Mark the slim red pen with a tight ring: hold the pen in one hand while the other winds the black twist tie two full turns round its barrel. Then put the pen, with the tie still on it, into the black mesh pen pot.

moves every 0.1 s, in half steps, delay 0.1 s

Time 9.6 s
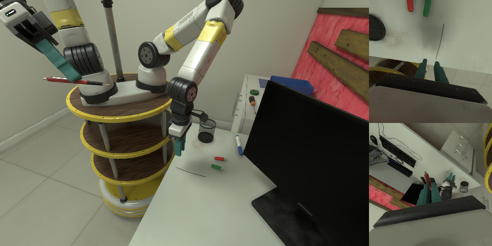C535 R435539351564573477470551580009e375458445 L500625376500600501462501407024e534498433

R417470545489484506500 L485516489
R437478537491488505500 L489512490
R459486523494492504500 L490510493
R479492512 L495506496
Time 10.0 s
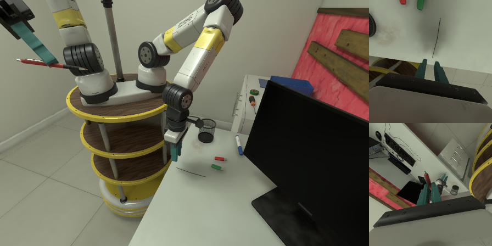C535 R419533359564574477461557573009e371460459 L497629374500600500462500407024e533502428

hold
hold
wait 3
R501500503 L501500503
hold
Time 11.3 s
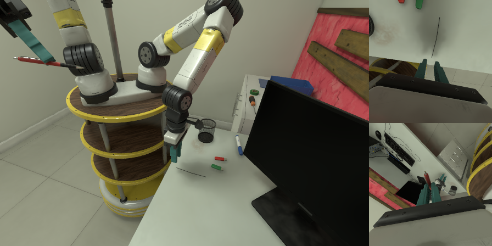C535 R418533360563574477460557572009e371461461 L497630373500600500462500407024e533502427

L500534500
L500546500
L499544502
L499532502
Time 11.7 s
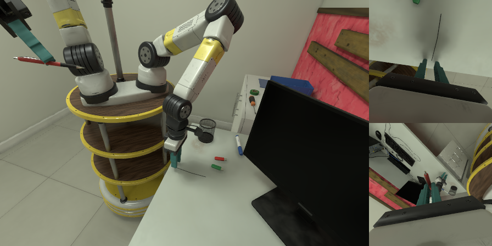C535 R418533360563574477460557572009e371461461 L497639373500600501462500407024e534507423

L499518502
L499510502
hold
hold
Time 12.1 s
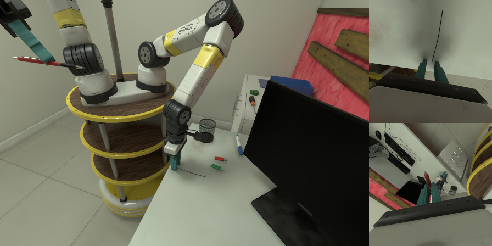C535 R418533360563574477460557572009e371461461 L497643373500600500462500407024e534510420

L499502502500500500476
hold
hold
hold
hold
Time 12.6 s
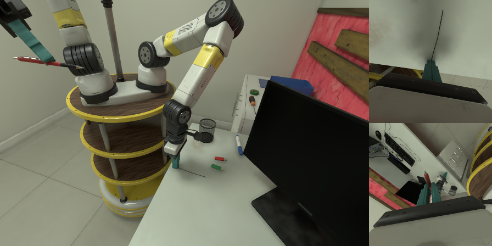C535 R418533360563574477460557572009e371461461 L497643373500600500462500407000e534510420

hold
hold
hold
L500490500
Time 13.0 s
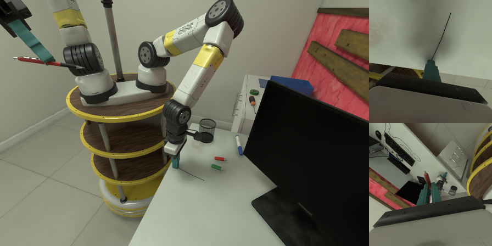C535 R418533360563574477460557572009e371461461 L497643373500600500462500407000e534510420

L500476500
L497462501496504503500e510482527
L496450500492510507500
L494436495485518513500
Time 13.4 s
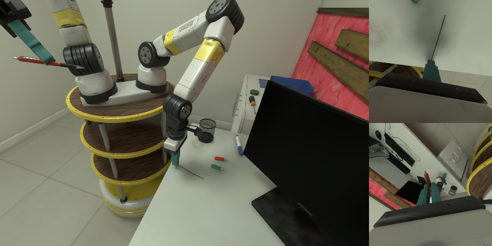C535 R418533360563574477460557572009e371461461 L496637373498600498460498408000e534507423

L490428493480524519500
L487424494477528520500
L486424493474528517500
L484426488472530513500
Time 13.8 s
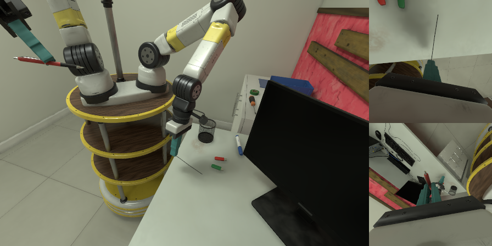C535 R418533360563574477460557572009e371461461 L494620371484598484445478419000e539500439

L482428487471532511500e529506575
L482430487468532507500e529512571
L480432486465532504500
L476432485462534500500
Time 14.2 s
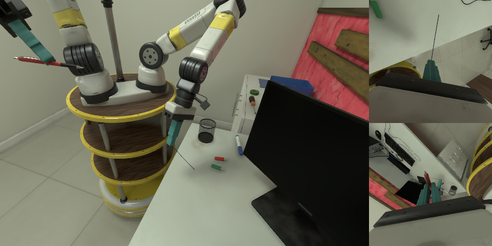C535 R418533360563574477460557572009e371461461 L491605368473591468430458442000e544499456

L476432485461536497500
L475434484459538494500
L473436483454538490500
L469438481451540486500
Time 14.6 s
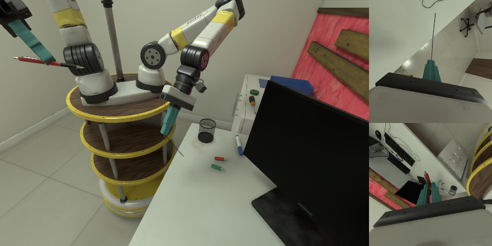C535 R418533360563574477460557572009e371461461 L486590364465579450416449479000e548502469

L467440480449542481500
L468440478447542477500
L465440479444542474500e519534516
L463442480441544470500e518534508
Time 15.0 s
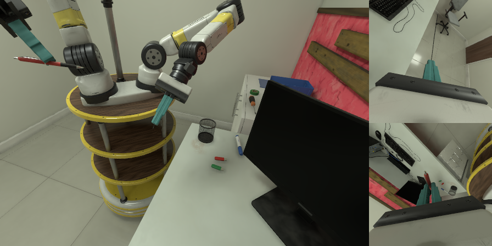C535 R418533360563574477460557572009e371461461 L479576360457562435410465526000e550506475

L462444478436544468500e520540500
L459446479430544465500e530568492
L457446480426544465500e532578484
L455446479421542465500e530588474
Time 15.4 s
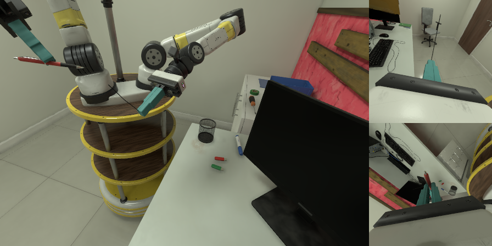C535 R418533360563574477460557572009e371461461 L470564354446539425422512562000e555516476

L454448481419540464500e528600464
L457456484426534470500
L464466488436528477500
L473474492449520483500
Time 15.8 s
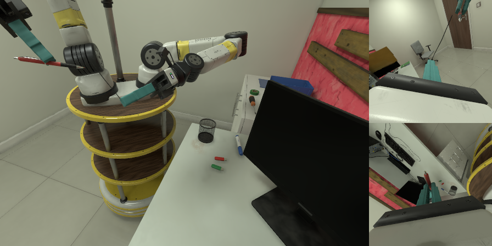C535 R418533360563574477460557572009e371461461 L460554350431511428450565558000e561536469

L481482493463512489500
L490490498482506496500
hold
hold
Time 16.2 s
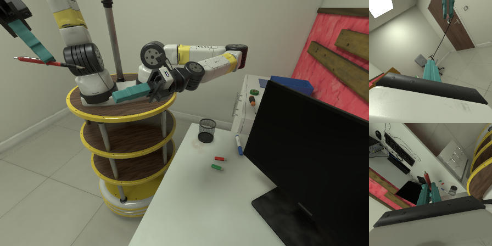C535 R418533360563574477460557572009e371461461 L457551349426500433460580545000e562548464

L499500502500500500500
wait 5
R506504505498500499500
R517508510495500497500
R534514518491502496500
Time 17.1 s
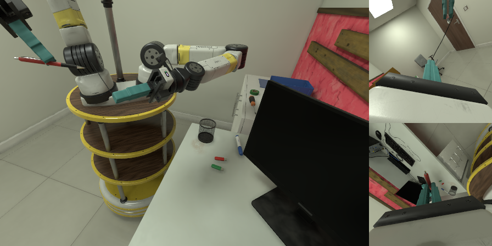C535 R419534360563574477460557572009e370461461 L457551349426500433460579545000e562548464

R545520526490502493500
R550522526488502492500
R547516522487502494500
R539506516493502497500
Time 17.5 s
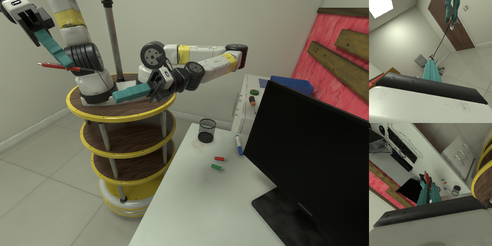C535 R428538364566569471463564567009e368463467 L457551349426500433460580545000e562548464

R532500511496500498500
R528498506
R522498506
R519500507
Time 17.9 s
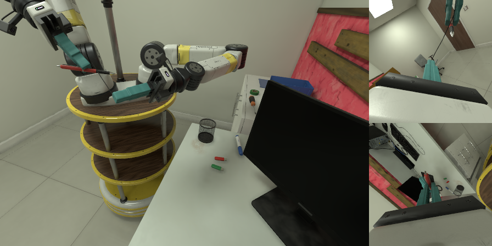C535 R436539367567567468464567565009e367464469 L457551349426500433460579545000e562548464

R514500507
R510500507
R506500505
hold
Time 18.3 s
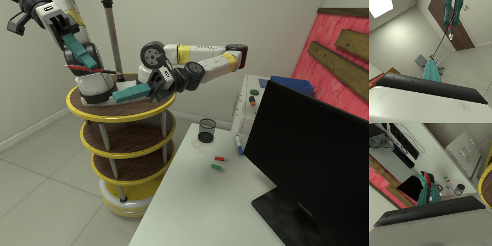C535 R440539368567567468465567565009e367464468 L457551349426500433460579545000e562548464

hold
hold
hold
R497500501
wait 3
R501490498497498501500 L497498501506500505500
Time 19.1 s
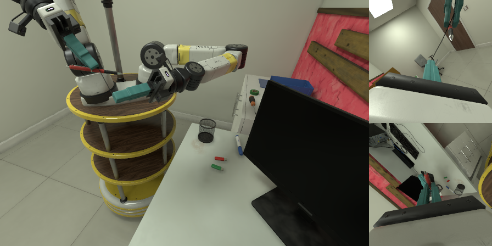C535 R441539368567567468464567565009e367464468 L457551349426500433460579545000e562548464

R503482495494496504500 L497498501513500510500
R506480492492494507500 L497498501514500513500
R508480493493494506500 L497500501514500513500
R504488495496496503500 L499500502
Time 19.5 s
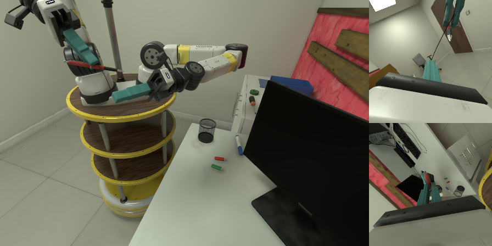C535 R442536366566568467460568561009e368464468 L457551349426500433453572552000e562548463

hold
hold
L496498503500500500500
hold
hold
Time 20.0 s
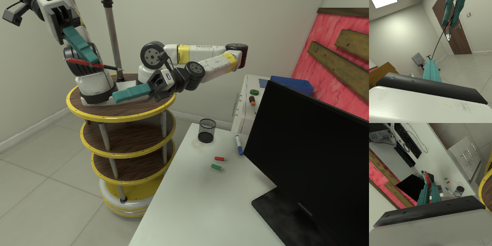C535 R442535366565568467459569560009e368463467 L457551349426500433452570554000e562548464

R496498503498500499500
R496498505496500498500
R496498505496498498500
R496496505496498498500
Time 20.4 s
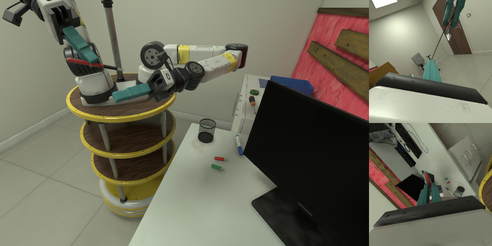C535 R442535366566567466459570559009e368464468 L457551349426500433452570554000e562548463

hold
hold
hold
R506488492497496505500 L499500502511500510500
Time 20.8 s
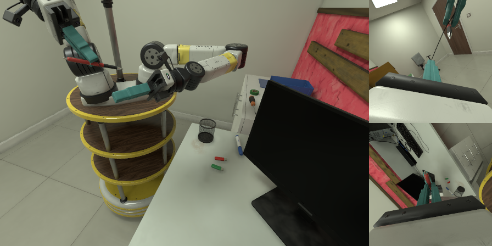C535 R442534366567566466459571557009e367464469 L457551349426500433452570554000e562548463

R517474482495490511500 L499498502523500522500
R531462466489476515500 L497498501536500532500
R543456450485462513500 L497500501549500543500
R551466438490452502500 L497500501556500550500
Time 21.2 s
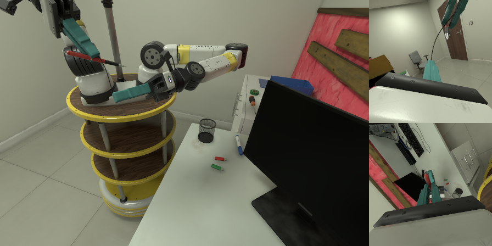C535 R446529362565570469448570549009e370461462 L457551349426500433443551564000e562547463

R555480431499448488500 L499498502557500553500
R555498429507454477500 L497498501559500552500
R555516431512464470500 L497498501559500552500
R548534436512478464500 L496498503559500554500e495466497
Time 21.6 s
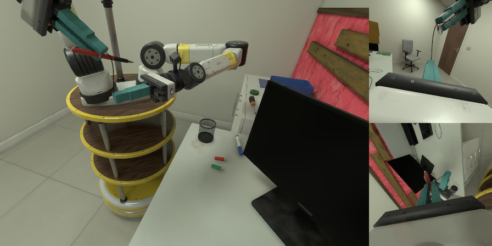C535 R458525346575565494438574527009e379457431 L457551349426500433433493574000e562544463

R541550442512490461500 L498498504559500554500e495458497
R530560454508502464500 L498498504558500551500e491454496
R522566466505510469500 L497500501559500552500
R514566480500514476500 L497500501559498554500
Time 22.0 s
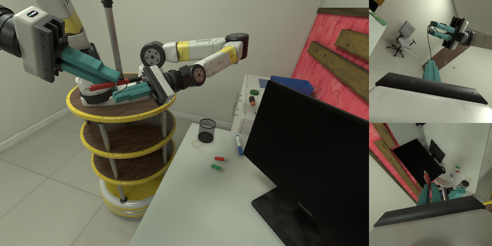C535 R468536333590543507456586528009e392462404 L457551349426500433448436557000e560536464

R507564490495514482500 L499498502557498553500
R502564501491510487500 L499498502557498553500
R497562507488504488500 L497498501559496554500e497492496
R489560515488500488500 L497500501559496554500e503508499
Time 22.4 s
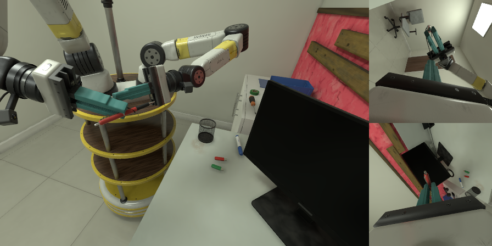C535 R470551330596529498473592529009e395467393 L458551349427500432483403519000e559528463

R482558520489496490500 L499500502556496555500
R477550525489496490500 L499498502556496555500
R473544529488494488500 L497498501558496556500
R468536536488494488500 L497498501555496557500
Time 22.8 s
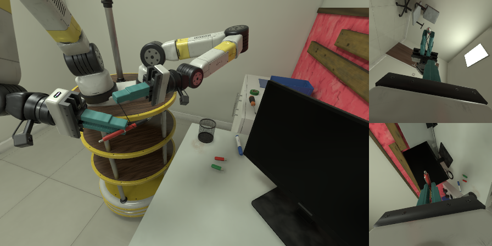C535 R467564334598521497480596520009e395474382 L458551348429500430525407475000e559530464

R462530538490494489500 L500498500554494559500
R460520539490494489500 L499500502554494559500
R459512540488494488500 L499500502553496556500
R459502540488496488500 L499498502552498558500
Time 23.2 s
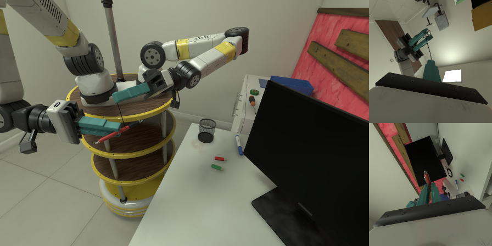C535 R459570342599511499489599511009e392481374 L458551348432500427562446443000e560532464

R457494540490498489500 L499498502554500559500
R459484536490500489500 L497498501554502559500
R462476535488500488500 L499498502552500558500
R467470533488498488500 L499498502552500558500
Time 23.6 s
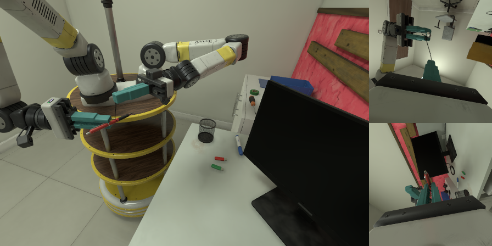C535 R450569350600502499498600502009e386483372 L458551348432500426574505433000e561540464

R469464528490498489500 L497500501552502558500
R476458524491500487500 L499500502553502560500
R481454522489502486500 L498498504554502559500
R486452516488502488500 L498498504553502556500
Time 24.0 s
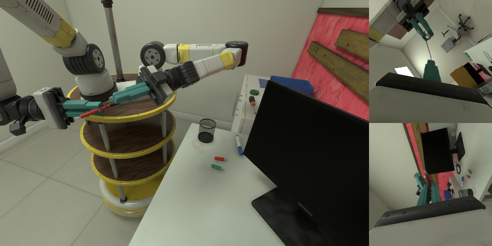C535 R443562356600493500507600493009e381481375 L458551348432500427557563447000e562546464

R490450511488502488500 L498500504553504556500
R497450505489502486500 L499500502554504559500
R504452500489504486500 L499498502555502557500
R510454493488504488500 L499498502555502557500
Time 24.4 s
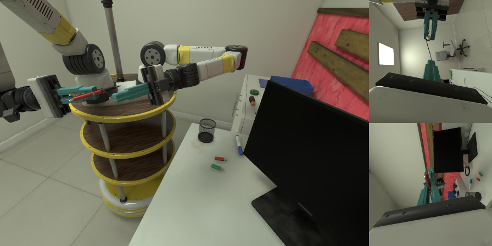C535 R442551358599484499516597484009e379477380 L458551348430500428519596481000e562550464

R511456490488502488500 L499498502555504557500
R516460485488502488500 L499498502556504555500
R520466481490504489500 L496498503556502555500
R524472478490504489500e504506491 L496500503556502555500
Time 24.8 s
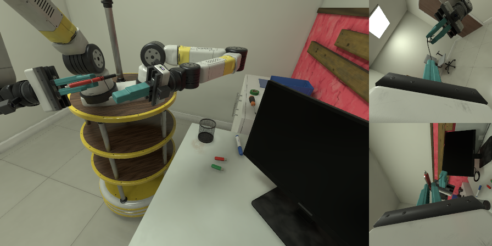C535 R445541356597475499524594475009e380475383 L458551348429500430476594525000e562551464

R524478476488504488500e497514483 L498500504556504555500
R523484473488504488500e498518477 L498498504555504552500
R523490475489504490500e498520475 L499498502550502548500
R517496482493502492500e495520478 L497500501538502536500
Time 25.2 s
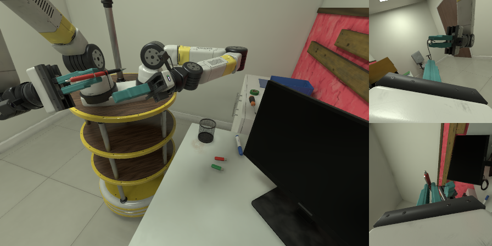C535 R450536350594466499532589466009e381477380 L457551349427500432443556560000e562550464

R512500488495502496500e493516481 L497500501527502523500
R504500495 L499498502514500513500
R500498500498502499500
hold
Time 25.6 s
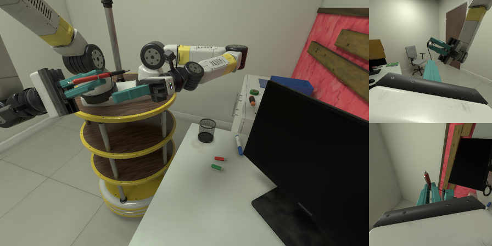C535 R453536347593462499535586462009e379480377 L457551348426500432435529571000e562549464

hold
hold
hold
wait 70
R502500496499500497500 L498500504511500510500
